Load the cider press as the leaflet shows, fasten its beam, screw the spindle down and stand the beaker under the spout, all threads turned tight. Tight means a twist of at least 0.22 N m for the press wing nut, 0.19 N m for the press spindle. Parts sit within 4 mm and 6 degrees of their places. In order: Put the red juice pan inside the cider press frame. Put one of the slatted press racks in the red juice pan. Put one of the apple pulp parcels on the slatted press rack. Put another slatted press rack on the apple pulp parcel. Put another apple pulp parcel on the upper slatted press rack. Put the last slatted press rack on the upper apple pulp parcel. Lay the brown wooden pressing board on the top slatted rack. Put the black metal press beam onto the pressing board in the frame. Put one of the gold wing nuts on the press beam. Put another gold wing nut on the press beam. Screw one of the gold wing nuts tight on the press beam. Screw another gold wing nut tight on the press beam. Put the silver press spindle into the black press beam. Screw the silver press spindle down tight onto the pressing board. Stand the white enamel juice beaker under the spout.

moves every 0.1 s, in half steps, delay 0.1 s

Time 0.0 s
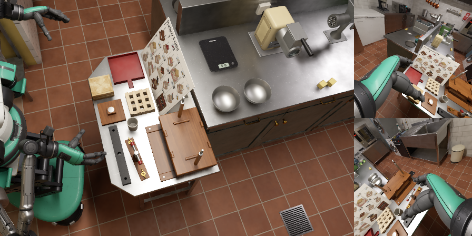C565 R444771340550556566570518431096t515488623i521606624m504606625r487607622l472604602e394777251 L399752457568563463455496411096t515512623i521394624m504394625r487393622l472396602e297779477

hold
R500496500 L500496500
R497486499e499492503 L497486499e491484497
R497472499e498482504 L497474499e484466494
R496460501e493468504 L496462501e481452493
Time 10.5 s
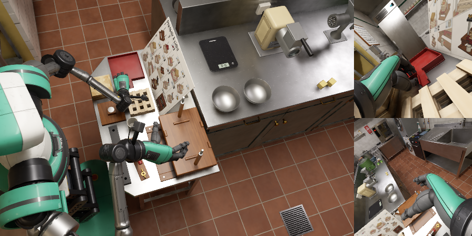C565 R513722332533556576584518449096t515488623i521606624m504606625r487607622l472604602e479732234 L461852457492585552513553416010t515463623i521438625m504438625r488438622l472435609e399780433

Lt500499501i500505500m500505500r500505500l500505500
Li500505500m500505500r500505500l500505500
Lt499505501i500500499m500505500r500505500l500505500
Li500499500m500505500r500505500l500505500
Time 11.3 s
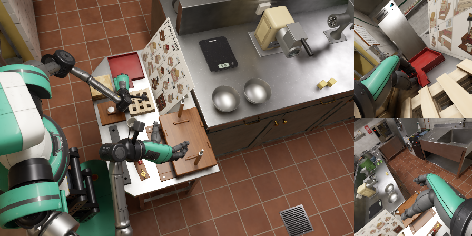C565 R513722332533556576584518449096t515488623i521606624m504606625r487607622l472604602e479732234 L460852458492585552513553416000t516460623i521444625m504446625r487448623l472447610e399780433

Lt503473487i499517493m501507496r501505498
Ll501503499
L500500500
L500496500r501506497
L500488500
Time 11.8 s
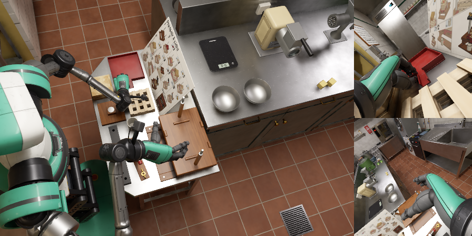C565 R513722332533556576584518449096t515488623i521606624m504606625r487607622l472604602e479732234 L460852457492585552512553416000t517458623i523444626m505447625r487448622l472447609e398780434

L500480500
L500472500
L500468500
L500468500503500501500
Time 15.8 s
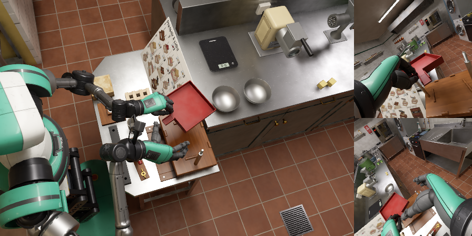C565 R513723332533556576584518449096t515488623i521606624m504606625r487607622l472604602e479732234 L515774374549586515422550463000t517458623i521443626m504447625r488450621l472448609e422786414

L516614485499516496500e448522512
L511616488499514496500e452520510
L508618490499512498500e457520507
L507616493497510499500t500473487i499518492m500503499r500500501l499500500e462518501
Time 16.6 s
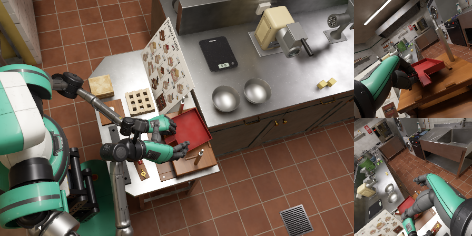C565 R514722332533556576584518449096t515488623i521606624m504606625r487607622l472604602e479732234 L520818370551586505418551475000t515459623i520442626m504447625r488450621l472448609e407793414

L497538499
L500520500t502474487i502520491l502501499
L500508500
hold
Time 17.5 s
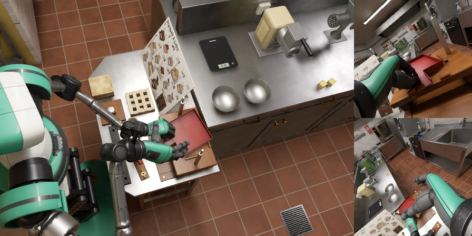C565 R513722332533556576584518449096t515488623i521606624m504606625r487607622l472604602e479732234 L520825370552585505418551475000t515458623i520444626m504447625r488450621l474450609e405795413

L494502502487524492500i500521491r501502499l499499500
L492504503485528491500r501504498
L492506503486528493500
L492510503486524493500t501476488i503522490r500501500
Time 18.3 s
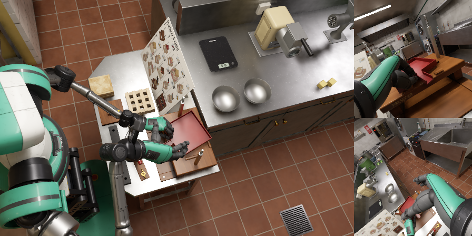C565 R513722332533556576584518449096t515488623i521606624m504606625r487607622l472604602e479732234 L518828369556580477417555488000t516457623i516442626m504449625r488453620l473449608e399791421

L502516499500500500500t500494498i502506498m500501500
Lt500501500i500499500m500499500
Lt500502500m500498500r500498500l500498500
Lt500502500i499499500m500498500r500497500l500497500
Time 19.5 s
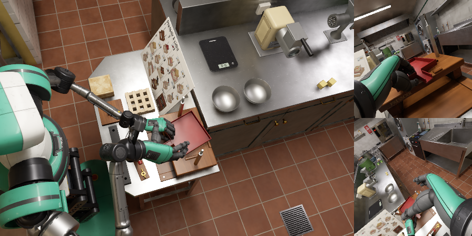C565 R514722332533556576584518449096t515488623i521606624m504606625r487607622l472604602e479732234 L518830369556579477417555489013t515467624i520439625m504439625r488435622l473437609e398792420

Lr500505500
hold
hold
L499500498504494502500t500502501i500499500m500498500r500501499l500498500
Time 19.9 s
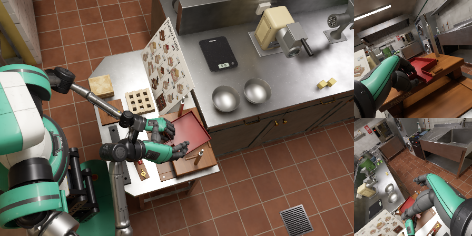C565 R513722332533556576584518449096t515488623i521606624m504606625r487607622l472604602e479732234 L518830369556579477417555489013t515467624i521439625m504439626r487437622l473437609e398792420

L498498497510486505500t500502500
L497498495516476506500e514510481
L498498494519472507500
L501498494520468509500
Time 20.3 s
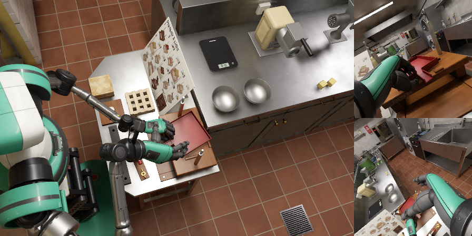C565 R513722332533556576584518449096t515488623i521606624m504606625r487607622l472604602e479732234 L518830369556582489417554483016t515468624i521438625m504437626r487438621l473435609e399793418

L501498494521468510500
L501498494521468510500
L499498496522470507500
L499498496519474507500
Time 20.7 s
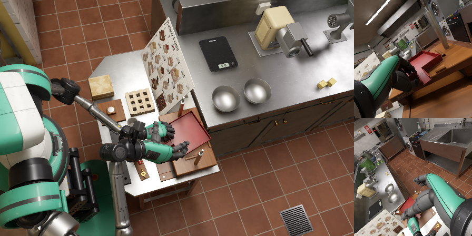C565 R513722332533556576584518449096t515488623i521606624m504606625r487607622l472604602e479732234 L518830369551586510418552474016t515468624i521438625m504437626r487438621l473435609e404797409

L499498496513480506500
L501498497508488505500
hold
hold
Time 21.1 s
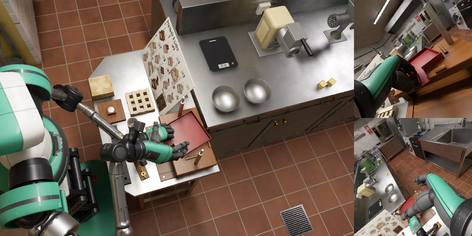C565 R513722332533556576584518449096t515488623i521606624m504606625r487607622l472604602e479732234 L518829369544586526420551467016t515469624i521438625m504437626r487438621l473435609e408799401

Lt500499501i500503500m500504500r500502500l500503500
Lt500496501i500505500m500506500r500504500l500506500
Lt500496500i500505500r500504500
Lt500494500i500505500m500506500r500505500l500506500
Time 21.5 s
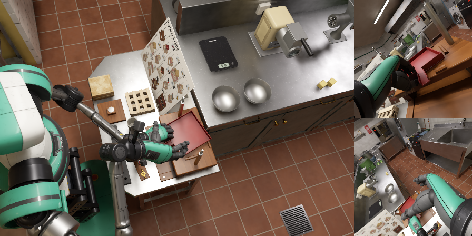C565 R513722332533556576584518449096t515488623i521606624m504606625r487607622l472604602e479732234 L518829369544586526420551467011t515467625i521441626m504441626r487440621l472439609e408799401

Lt500494500i500501500m500506500r500505500l500506500
Lm500506500r500505500l500506500
Lt500494499m501502499r500505500
Lt500493497i500506498m501503498r500506500l501502499
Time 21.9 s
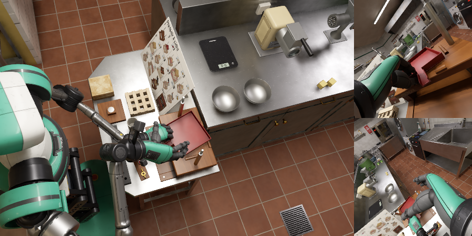C565 R513722332533556576584518449096t515488623i521606624m504606625r487607622l472604602e479732234 L518829369544586526420551468003t515462625i521442626m503446627r487446622l472445610e408799401

L498498501t501482492i499512496m501506496r501505499l501503499
L500496500t503472486i499517493m500509495
L500490500t503470485i499516493m500509495r501505498
L501482497i499515494m501508496
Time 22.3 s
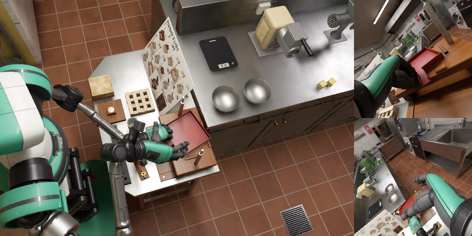C565 R513722332533556576584518449096t515488623i521606624m504606625r487607622l472604602e479732234 L518829369544586526420551468000t516460624i521444625m504448625r488449622l472446609e408799401

L501476497l501502499
L501476497
L501478497t502472486i499516493
L499484498
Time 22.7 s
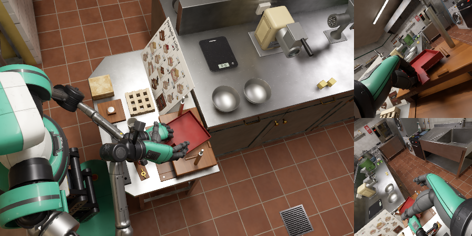C565 R514722332533556576584518449096t515488623i521606624m504606625r487607622l472604602e479732234 L518826369544586526420550468000t516459624i520443625m505448625r487449622l472446609e409799401

L499490498502498496500
L498496501
hold
Li501517493r501505497l500501500
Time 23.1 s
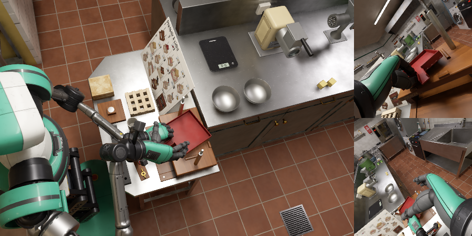C565 R514722332533556576584518449096t515488623i521606624m504606625r487607622l472604602e479732234 L518824368544586526420551467000t516459624i519443625m505447625r487449622l473447609e409799401

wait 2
L498496501
hold
L498496501
Lt501473487
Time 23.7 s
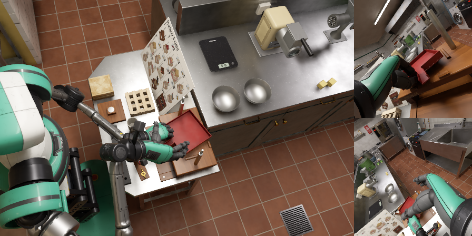C565 R514722332533556576584518449096t515488623i521606624m504606625r487607622l472604602e479732234 L518824368544586526420551467000t516459624i519444625m505448625r487449622l472447609e409799401

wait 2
L498496501501504497500
L497496502501510494500
L495496503503516493500
L495498503503518493500
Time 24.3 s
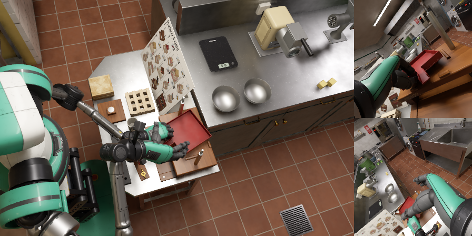C565 R514722332533556576584518449096t515488623i521606624m504606625r487607622l472604602e479732234 L518824369546585525420552471000t516459624i519443625m505448625r487450621l472447609e408799403

L498502504503520493500
L498506504502522492500e487486539
L499508503502522492500t500473487l501501500
L499506503502522492500
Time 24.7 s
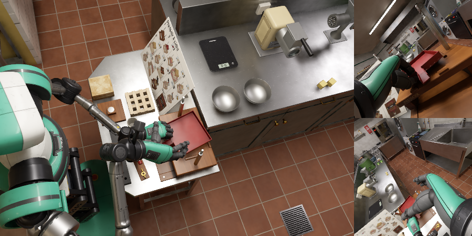C565 R513722332533556576584518449096t515488623i521606624m504606625r487607622l472604602e479732234 L518825369553583519418556484000t516459624i519443625m505448625r488450621l472447609e405797409

L499506506502520492500
L498504504502518492500
L498504501501512494500
L498502501501508497500
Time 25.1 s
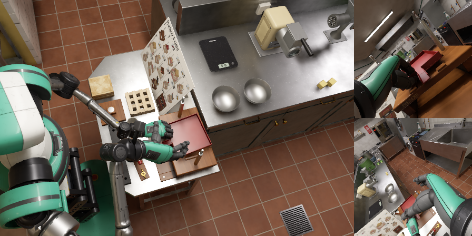C565 R513722332533556576584518449096t515488623i521606624m504606625r487607622l472604602e479732234 L518827370558580512419559495000t516459624i519443625m505448625r488451621l473448609e403794415

hold
hold
hold
hold
hold
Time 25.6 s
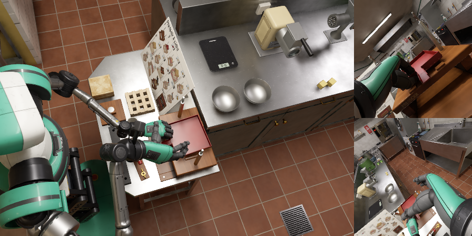C565 R514722332533556576584518449096t515488623i521606624m504606625r487607622l472604602e479732234 L518827370558581511419559497000t516459624i519443625m505448625r488451621l473448609e402794416

L500498500498504497500t499474487i501518492l499501499
L500500500496506498500
L501506502496508498500i500517493
L500508500494508499500i497513495m499506497l501501500
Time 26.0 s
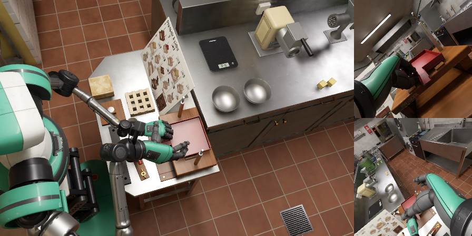C565 R514722332533556576584518449096t515488623i521606624m504606625r487607622l472604602e479732234 L518828370559581508419559498000t517460624i524445625m505448625r488450621l472447609e402793417

L500512500
L500512500499504498500
L499512498i498517493l501502499
L497506499
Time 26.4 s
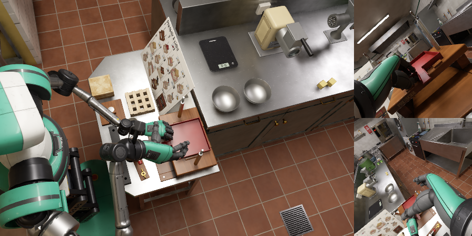C565 R513722332533556576584518449096t515488623i521606624m504606625r487607622l472604602e479732234 L518831370559581504419559500000t516459623i521443626m503448625r488451621l472447609e401793418

L497504499
hold
hold
L500504500500500500500t498481492i500514494m501504498r501503499l501501500
Lt499493498i500505499m500501500r500501500l501500500
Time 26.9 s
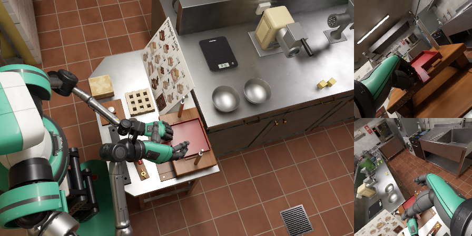C565 R513722332533556576584518449096t515488623i521606624m504606625r487607622l472604602e479732234 L518831370559581504419559500000t516458623i521443626m503448625r488451621l472448609e401793418

Lt500501500i499500500m500499500r500499500l500499500
Lt500502500i499499500m500499500l500499500
Lt500503500i500500499m500498499r500498500l500498500
Lt500503500i500499499m500498499r500498500l500498500
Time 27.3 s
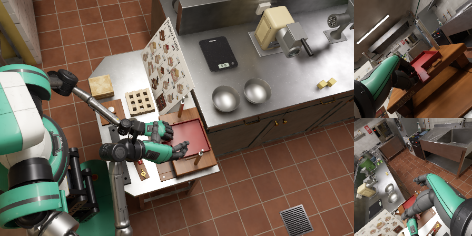C565 R513722332533556576584518449096t515488623i521606624m504606625r487607622l472604602e479732234 L518831370559581504419559500001t517459623i520439626m503446626r487449621l472446609e401793418

Lt499507501i500497500m500494500r500497499l500495500
Lt499509501i500497499m500494500r500492500l500493500
Lt498511502i500499499m501495500r500492500
Lt498512503i500502500m501498500l500495500
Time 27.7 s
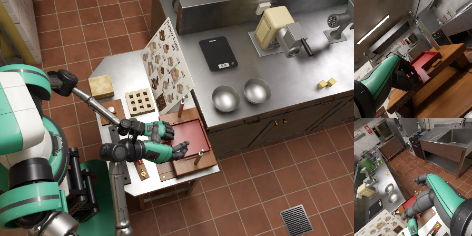C565 R513722332533556576584518449096t515488623i521606624m504606625r487607622l472604602e479732234 L518831370559580504419559500007t516461622i521437625m503440625r487443621l472440609e401794417

L498502501t498513503
L498494501t498514503
L498486501t498514503r500499500
L498478501t498513503l501500500
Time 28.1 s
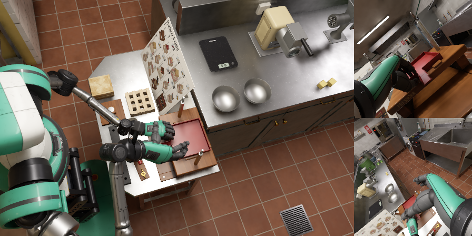C565 R513722332533556576584518449096t515488623i521606624m504606625r487607622l472604602e479732234 L518830369559580504419559500013t515467624i521439626m504439625r487439621l472437609e401793418

L498472501
L501466502t500500501
L500464500t501492499
L500474500t501490498
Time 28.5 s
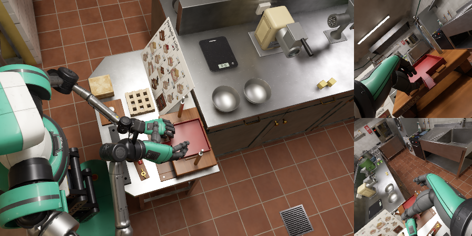C565 R513722332533556576584518449096t515488623i521606624m504606625r487607622l472604602e479732234 L518824370559581504419559500022t514476626i521439626m504439625r487439621l473437609e402792419

hold
hold
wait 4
L502500499
hold
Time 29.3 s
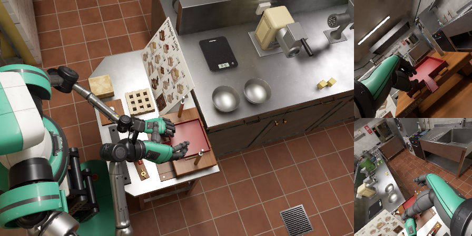C565 R513722332533556576584518449096t515488623i521606624m504606625r487607622l472604602e479732234 L518822370559581504419559500013t515467624i521439626m504439625r487439621l473437609e402791420

hold
hold
Lt500502501i501496500m500499500
Lt500517503i501480501m500488502r500495501l500499500
Lt499540499i501453494m500465499r499479502l498488501
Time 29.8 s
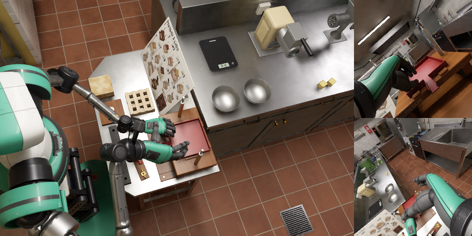C565 R513722332533556576584518449096t515488623i521606624m504606625r487607622l472604602e479732234 L518822370559581504419559500016t514469625i521437626m504439625r487438621l473437609e402791420

Lt499555489i500441484m500445491r499452495l495465496
Lt499549483i499456484m500445483r500444487l496450484
Lt501533483r501453482l498453475
Lt501516488i500490492l501475482
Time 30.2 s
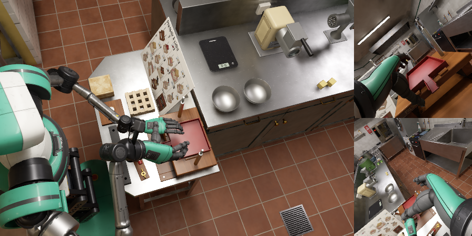C565 R513722332533556576584518449096t515488623i521606624m504606625r487607622l472604602e479732234 L518822370559581504419559500096t514526615i521378613m504380616r487387615l468395602e402791420

Lm500494495l502490490
Li500496497r500496497l501495494
L495498508498498501500
L487494520494494502500r500499499
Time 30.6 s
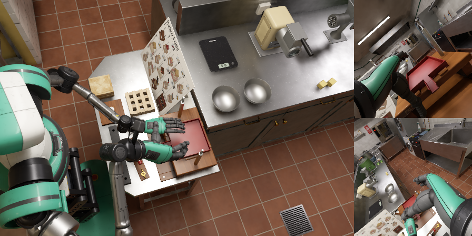C565 R513722332533556576584518449096t515488623i521606624m504606625r487607622l472604602e479732234 L518822370559581504419559500096t515536606i521370607m504370608r487370605l469376585e402791420

L475492542489492502500t500495505i500505505m500505505r500505505l502504505e472484530
L462492566484488505500r500505505
L454494583482486509500i500506505m500505505r500505504
L448502589482486516500t500497503m500504503r500504502l501502502
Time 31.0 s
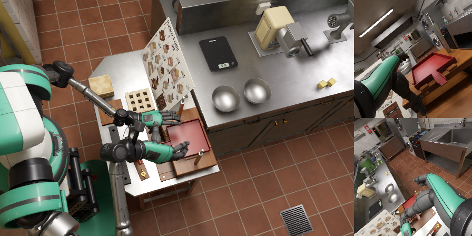C565 R513722332533556576584518449096t515488623i521606624m504606625r487607622l472604602e479732234 L513820379557582501418556490096t515532610i521374611m504374612r487373609l471379588e397789425

L449512590486488526500t500500499i500503501m500502500
L450522588490490533500t500494503i500505503m500503501r500501501e471436557
L450532585495490537500t500499501i501500500m500501500e479436552
L449538583499492539500t500497502i500502501m500502501
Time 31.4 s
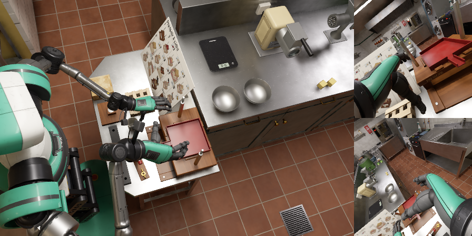C565 R513722332533556576584518449096t515488623i521606624m504606625r487607622l472604602e479732234 L501824397541591497411539478096t515529612i521379614m504377614r487376610l471380590e388779436

L448544582500492540500t500494504i500504502m500503502
L449546579501492538500t500502499i500499500m500499500
L451546575503494534500t500498501i500500501m500499500
L455544567502494529500t500505497i500496498m500497499
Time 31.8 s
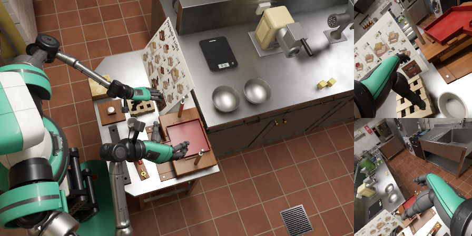C565 R513722332533556576584518449096t515488623i521606624m504606625r487607622l472604602e479732234 L491832412518598498405517473096t515525615i521381615m504379615r487376610l471380590e384768443

L465538556501494523500
L474530541499496517500t500503498
L484520527500498512500
L492510513
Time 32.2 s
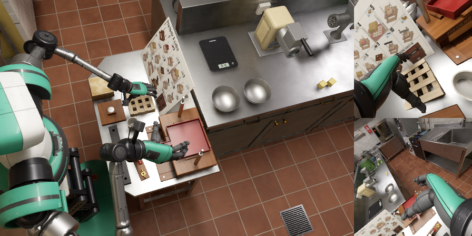C565 R513722332533556576584518449096t515488623i521606624m504606625r487607622l472604602e479732234 L483841424500600499405500470096t515530612i521377613m504376614r487376610l471380590e383765445

L496504505
hold
hold
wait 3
L500510500
